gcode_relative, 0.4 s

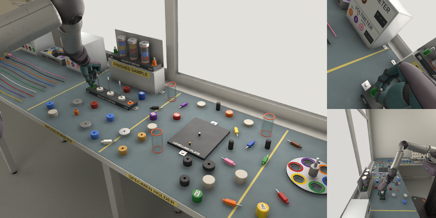R 572 341 52, 0 0 -100, 78 63 0, 9, tips 15 37 124, 24 61 125, 6 61 125, -10 40 63, -21 39 57. Base. Camera 103 -806 665, 51 66 -55, 78 -63 -4

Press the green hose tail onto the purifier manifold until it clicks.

G91 G1 X-0.7 Y0.0 Z-4.2 A0.0 B0.0 C0.0 S5.5
M100 (thumb) 0.5 -3.2 0.4
M100 (index) -0.3 0.9 -0.2
M100 (middle) 0.1 0.9 -0.3
M100 (ring) 0.1 -0.7 1.5
M100 (little) -0.2 -0.7 0.7
